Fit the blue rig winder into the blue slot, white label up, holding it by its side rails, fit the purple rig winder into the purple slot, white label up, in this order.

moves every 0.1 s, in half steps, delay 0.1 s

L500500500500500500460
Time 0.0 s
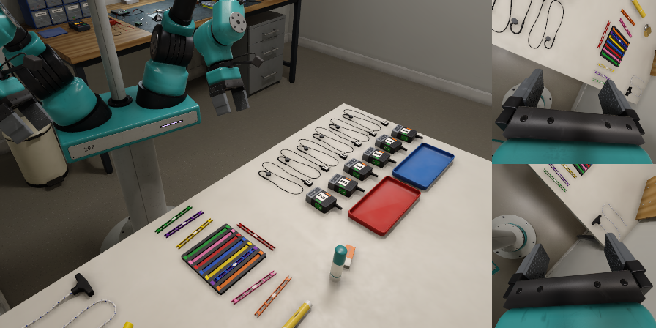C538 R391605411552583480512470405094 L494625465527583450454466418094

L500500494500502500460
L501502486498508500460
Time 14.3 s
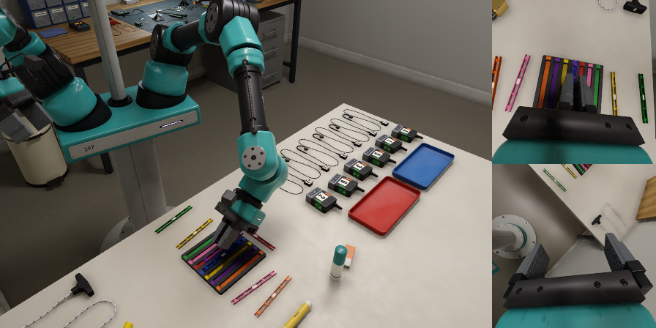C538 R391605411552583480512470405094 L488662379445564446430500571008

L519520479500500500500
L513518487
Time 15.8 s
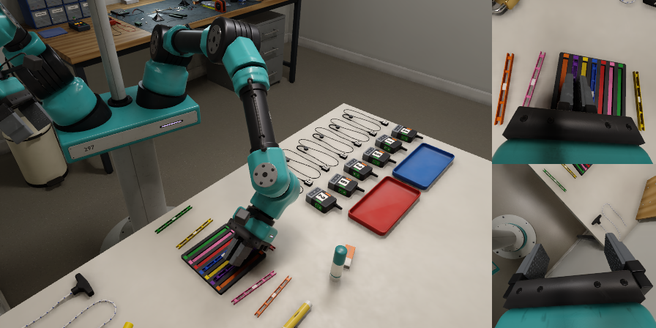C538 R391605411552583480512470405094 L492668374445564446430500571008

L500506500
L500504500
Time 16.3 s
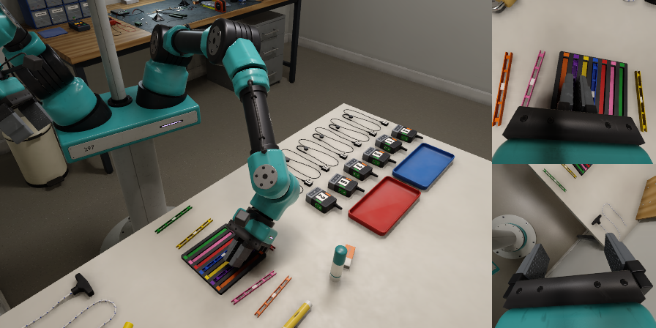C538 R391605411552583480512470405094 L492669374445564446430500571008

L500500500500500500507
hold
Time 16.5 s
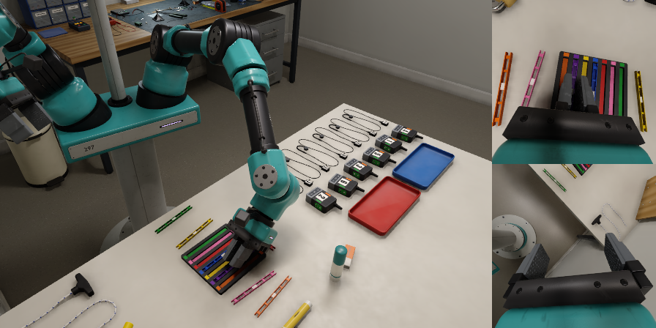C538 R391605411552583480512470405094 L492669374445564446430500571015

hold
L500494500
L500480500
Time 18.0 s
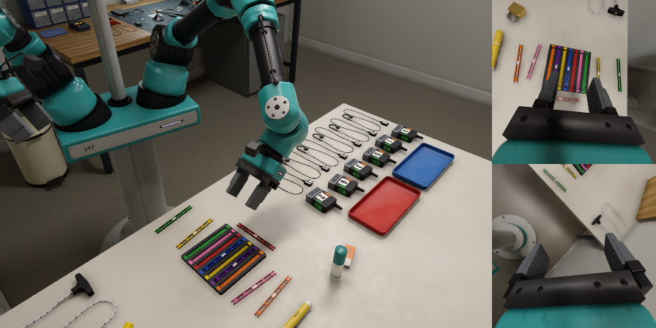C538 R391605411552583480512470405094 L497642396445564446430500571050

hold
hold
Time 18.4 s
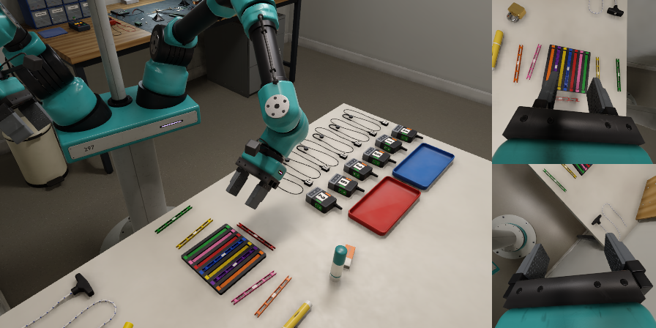C538 R391605411552583480512470405094 L497641396445564446430500571050

hold
hold
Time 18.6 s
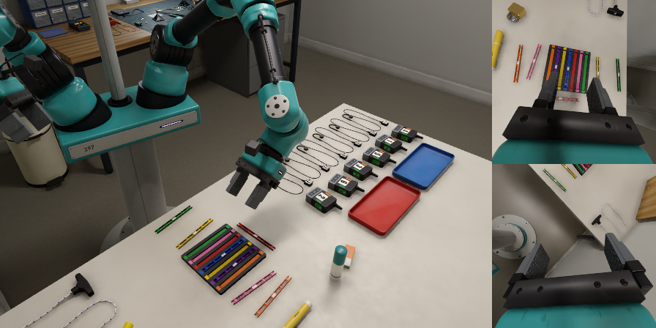C538 R391605411552583480512470405094 L497641396445564446430500571050

hold
hold
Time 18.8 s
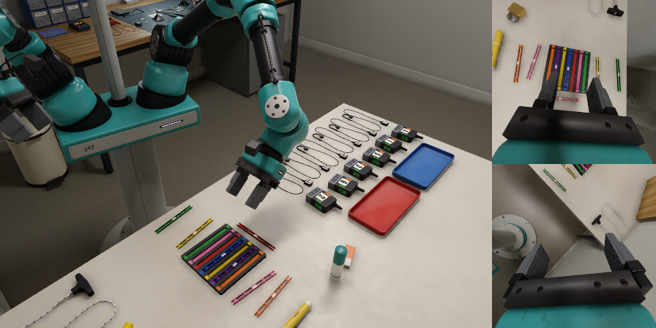C538 R391605411552583480512470405094 L497641396445564446430500571050

done
